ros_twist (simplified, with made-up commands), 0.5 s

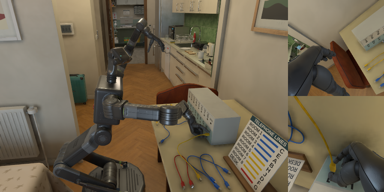R 623 -257 847, 72 -68 -11, -14 2 -99, 14, tips 16 27 125, 15 67 126, 7 44 73, -10 39 64, -21 39 59. L 399 299 1266, 0 0 -100, -100 0 0, 96, tips 15 12 123, 21 -106 124, 4 -106 125, -13 -107 122, -28 -104 102. Base. Camera 136 -1223 1557, 10 91 -40, 99 -11 -2

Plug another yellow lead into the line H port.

right_twist: {linear: {x: -0.113, y: 0.052, z: 0.060}, angular: {x: 0.00, y: 0.01, z: 0.36}}
right_gripper: {position: 0.014}
right_thumb: {thumb_x: 0.000, thumb_y: 0.000, thumb_z: 0.000}
right_index: {index_x: 0.000, index_y: 0.000, index_z: 0.000}
right_middle: {middle_x: -0.002, middle_y: 0.000, middle_z: 0.001}
right_ring: {ring_x: 0.000, ring_y: 0.002, ring_z: 0.002}
right_little: {little_x: -0.001, little_y: 0.000, little_z: 0.002}
left_twist: {linear: {x: 0.000, y: 0.001, z: 0.000}, angular: {x: 0.00, y: 0.00, z: 0.00}}
left_gripper: {position: 0.096}
left_thumb: {thumb_x: 0.000, thumb_y: 0.000, thumb_z: 0.000}
left_index: {index_x: 0.000, index_y: 0.000, index_z: 0.000}
left_middle: {middle_x: 0.000, middle_y: 0.000, middle_z: 0.000}
left_ring: {ring_x: 0.000, ring_y: 0.000, ring_z: 0.000}
left_little: {little_x: 0.000, little_y: 0.000, little_z: 0.000}
cmd_vel: {linear: {x: 0.000, y: 0.000}, angular: {z: 0.000}}
